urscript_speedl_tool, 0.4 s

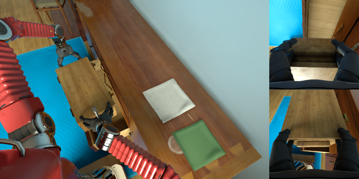R -192 701 291, -40 63 66, 86 -1 52, 126, tips 18 -74 146, 18 74 147, -18 74 147, -18 -74 147. L -412 744 647, 8 99 -15, 86 1 52, 95, tips 18 56 146, 18 -56 147, -18 -64 146, -18 65 145. Camera 1489, 0 85 53, 100 0 0

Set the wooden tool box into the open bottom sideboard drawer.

speedl(in_tool([-0.088, -0.005, 0.070, 0.00, 0.00, 0.00]), a=5) # right
rq_move(0) # right
set_thumb([0.000, 0.000, 0.000]) # right
set_index([0.000, 0.000, 0.000]) # right
set_middle([0.000, 0.000, 0.000]) # right
set_ring([0.000, -0.001, -0.003]) # right
speedl(in_tool([0.020, 0.010, 0.111, 0.00, 0.00, 0.01]), a=5) # left
rq_move(62) # left
set_thumb([0.000, 0.000, 0.000]) # left
set_index([0.000, 0.000, 0.000]) # left
set_middle([0.000, 0.000, 0.000]) # left
set_ring([0.000, 0.000, 0.000]) # left
